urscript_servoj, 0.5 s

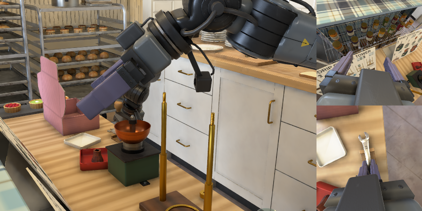R joints 7 44 -41 47 -15 -28 114, 342 -605 23, 19 -38 -90, -89 -45 0, 12. L joints -20 -4 -8 132 1 -63 -9, 454 159 404, 75 -16 -64, -21 -98 0, 94. Torso joints 694. Base. Camera 469 706 564, -18 -93 -31, -98 19 1
servoj([0.1257, 0.7615, -0.7146, 0.8144, -0.2542, -0.4927, 1.9854]) # right
rq_move(221) # right
servoj([-0.3496, -0.0730, -0.1480, 2.3057, 0.0130, -1.1032, -0.1648]) # left
rq_move(0) # left
set_torso([0.694])
set_base([0.000, 0.000, 0.0000])

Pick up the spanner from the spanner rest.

servoj([-0.0774, 1.0599, -0.7713, 1.3027, -0.2232, -0.5276, 2.0252]) # right
rq_move(255) # right
servoj([-0.3494, -0.0736, -0.1470, 2.3062, 0.0114, -1.1037, -0.1644]) # left
set_base([0.000, 0.000, -0.0002])
